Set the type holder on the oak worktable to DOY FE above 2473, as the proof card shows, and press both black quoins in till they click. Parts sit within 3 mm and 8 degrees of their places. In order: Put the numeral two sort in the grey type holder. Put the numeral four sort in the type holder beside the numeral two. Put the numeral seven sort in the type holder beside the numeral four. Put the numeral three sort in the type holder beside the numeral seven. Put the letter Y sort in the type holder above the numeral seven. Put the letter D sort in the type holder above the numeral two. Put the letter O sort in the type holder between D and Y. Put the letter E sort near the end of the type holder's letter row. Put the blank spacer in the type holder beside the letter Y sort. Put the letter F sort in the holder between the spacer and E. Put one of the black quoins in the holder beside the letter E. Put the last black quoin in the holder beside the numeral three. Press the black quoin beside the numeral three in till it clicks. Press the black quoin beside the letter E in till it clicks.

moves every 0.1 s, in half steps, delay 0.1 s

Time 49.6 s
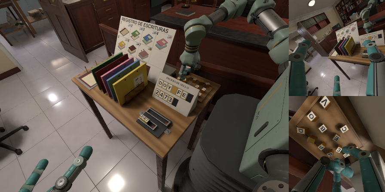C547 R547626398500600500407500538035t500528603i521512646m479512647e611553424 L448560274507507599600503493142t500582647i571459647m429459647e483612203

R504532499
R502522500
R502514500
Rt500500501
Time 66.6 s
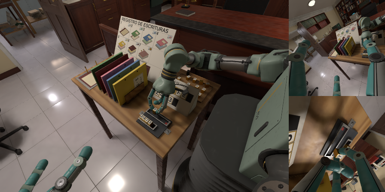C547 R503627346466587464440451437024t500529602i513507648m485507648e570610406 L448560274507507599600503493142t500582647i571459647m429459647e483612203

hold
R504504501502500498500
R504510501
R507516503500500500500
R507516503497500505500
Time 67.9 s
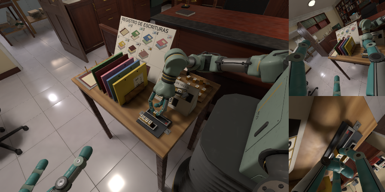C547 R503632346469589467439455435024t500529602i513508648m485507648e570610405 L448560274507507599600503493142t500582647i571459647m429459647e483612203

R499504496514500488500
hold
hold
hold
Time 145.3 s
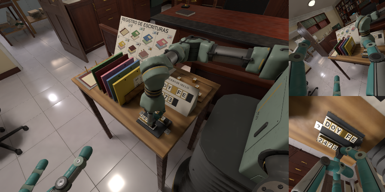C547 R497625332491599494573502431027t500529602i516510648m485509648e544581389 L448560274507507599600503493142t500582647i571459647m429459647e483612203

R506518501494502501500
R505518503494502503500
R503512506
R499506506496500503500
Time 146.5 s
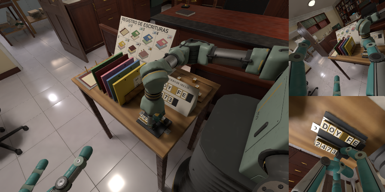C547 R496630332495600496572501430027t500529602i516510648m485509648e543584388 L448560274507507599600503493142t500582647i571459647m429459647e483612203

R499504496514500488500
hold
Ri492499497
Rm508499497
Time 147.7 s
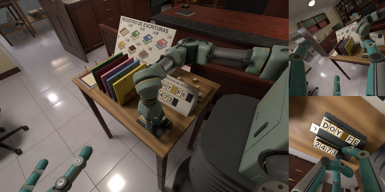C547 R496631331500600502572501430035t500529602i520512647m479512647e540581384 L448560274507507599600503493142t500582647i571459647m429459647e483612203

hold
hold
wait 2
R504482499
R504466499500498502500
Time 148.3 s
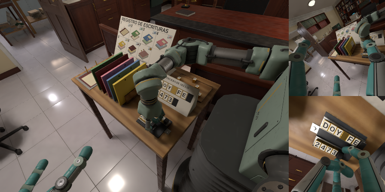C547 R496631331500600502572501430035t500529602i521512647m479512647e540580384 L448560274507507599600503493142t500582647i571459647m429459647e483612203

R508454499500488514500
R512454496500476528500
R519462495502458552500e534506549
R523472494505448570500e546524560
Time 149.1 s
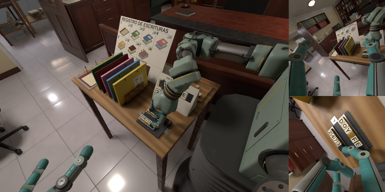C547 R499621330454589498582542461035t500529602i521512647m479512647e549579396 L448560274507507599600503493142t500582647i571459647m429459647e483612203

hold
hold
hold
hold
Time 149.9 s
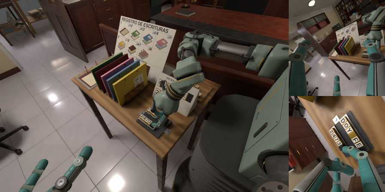C547 R499621330453588498582543462041t500534617i522515653m478512653e550579397 L448560274507507599600503493142t500582647i571459647m429459647e483612203

Rt500499513i491498502m506496502
Rm504497500
Rt500502499i496498500m504497499
Rt500496503i497497497m504498497
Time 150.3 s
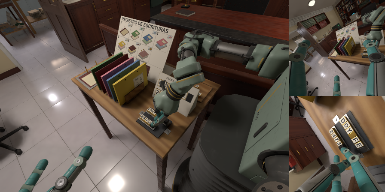C547 R499621330453588498582543462031t500533630i513513655m483509655e549579397 L448560274507507599600503493142t500582647i571459647m429459647e483612203

Rt500486510i496495485m506497486
Rt500474516i501496467m505498467
Rt500475513i505499459m497503459
Rt500480508i509503471m493505470
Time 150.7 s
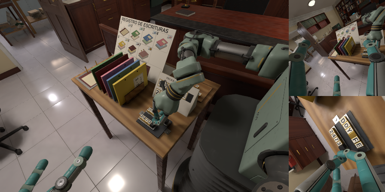C547 R499621330453588498582543462015t500520638i512505628m488504629e549579397 L448560274507507599600503493142t500582647i571459647m429459647e483612203

Rt500482508i504504481m497505482
Rt500490504i503503496m497503492
Rt500496501i502502496
R502500500i501501498
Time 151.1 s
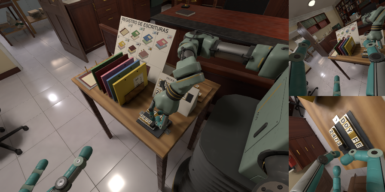C547 R499621330453588498582543462009t500501647i516509611m484509609e549579397 L448560274507507599600503493142t500582647i571459647m429459647e483612203

R502512500
R502524500e502510502
R504530499e502506502
R504526501e502500502
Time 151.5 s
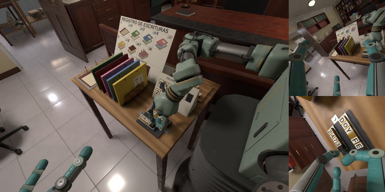C547 R499625330453588498582543462010t500500647i517510609m483510609e550580397 L448560274507507599600503493142t500582647i571459647m429459647e483612203

R504522501
R502518502
R502514500
R502514500
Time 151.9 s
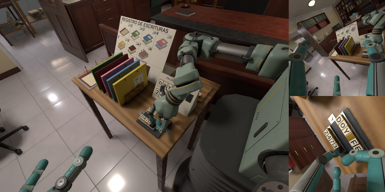C547 R499628330453588498582543462009t500500646i517510609m483510609e550581397 L448560274507507599600503493142t500582647i571459647m429459647e483612203

R504518499
R504522501
hold
hold
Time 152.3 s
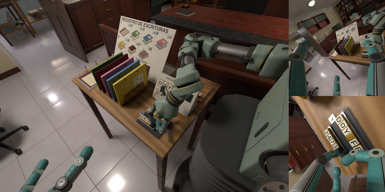C547 R499629330451587498581544462010t500500646i517510609m483510609e550582397 L448560274507507599600503493142t500582647i571459647m429459647e483612203

Rt500501501
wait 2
R504504501
R506490501t500500501
R517480503
R534474509502500498500
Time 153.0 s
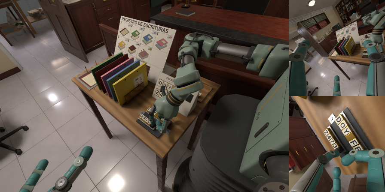C547 R499628330453588498582543462010t500500647i517510609m483510609e550580397 L448560274507507599600503493142t500582647i571459647m429459647e483612203

R561480515
R580492520502500500500
R573504517t500500499
R553512514
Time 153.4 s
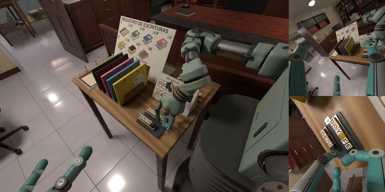C547 R509626332453588498582543462010t500500647i517510609m483510609e554578402 L448560274507507599600503493142t500582647i571459647m429459647e483612203

R528514508
R512516502
R506516499502500500500
R504514499
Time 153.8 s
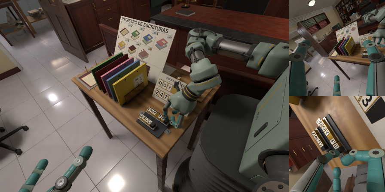C547 R514628334453588499582543462010t500500646i517510609m483510609e555580403 L448560274507507599600503493142t500582647i571459647m429459647e483612203

R504518499
R504520501t500500501
R502520500
hold
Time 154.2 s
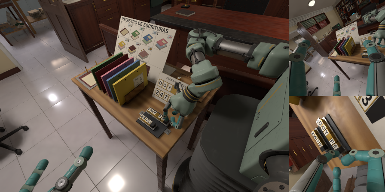C547 R514629333452588499581545463010t500500646i517510609m483510609e555580403 L448560274507507599600503493142t500582647i571459647m429459647e483612203

hold
R504496501
R504474501
R502460502t500500501
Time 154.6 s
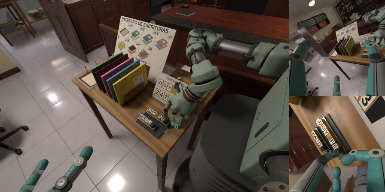C547 R514628334453588499582543463010t500500647i517510609m483510609e555579402 L448560274507507599600503493142t500582647i571459647m429459647e483612203

R502450500
R504438499498500502500t500500499
R504422497
R502408500501500504500
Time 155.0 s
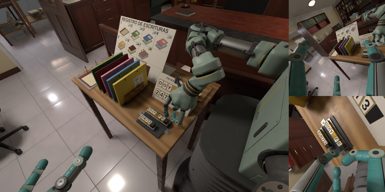C547 R514618334452588499582544462010t500500646i517510609m483510609e555572403 L448560274507507599600503493142t500582647i571459647m429459647e483612203

R502406500501500504500
R502408500
R504416499
R504432501500500502500
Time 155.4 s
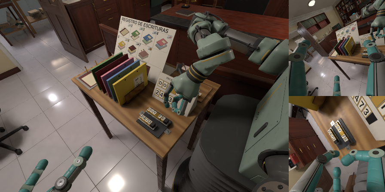C547 R514602333451587499581545462010t500500646i517510609m483510609e556561402 L448560274507507599600503493142t500582647i571459647m429459647e483612203

R504454499
R502474502
hold
hold
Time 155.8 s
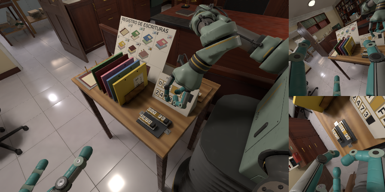C547 R514596334450587499581546462010t500500646i517510609m483510609e557556402 L448560274507507599600503493142t500582647i571459647m429459647e483612203

hold
Rt500500501
Rt500488505i503502511m497502511
Rt500462509i517510531m483510531
Rt500436504i540523537m460523537
Rt500438498i548528526m452528526
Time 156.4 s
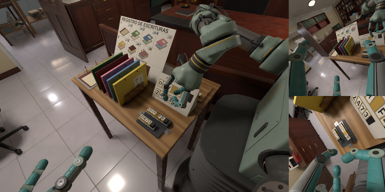C547 R514596334450587499581546462038t500476654i525514630m475515630e557556402 L448560274507507599600503493142t500582647i571459647m429459647e483612203

Rt500454491i535520509m465520509
Ri520512499m480512499
Rt500490496
Rm496502499
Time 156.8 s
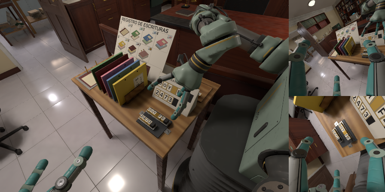C547 R514596334450587499581546462142t500420647i568540647m432540647e557556402 L448560274507507599600503493142t500582647i571459647m429459647e483612203

hold
hold
hold
hold
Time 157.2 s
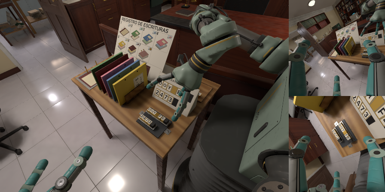C547 R514596334450587499581546462142t500418647i571541646m429541647e557556402 L448560274507507599600503493142t500582647i571459647m429459647e483612203

hold
hold
hold
hold
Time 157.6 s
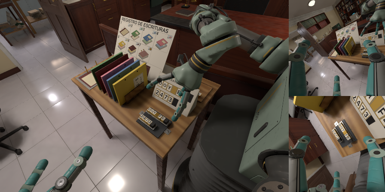C547 R514596334450587499581546462142t500418647i571541646m429541647e557556402 L448560274507507599600503493142t500582647i571459647m429459647e483612203

done
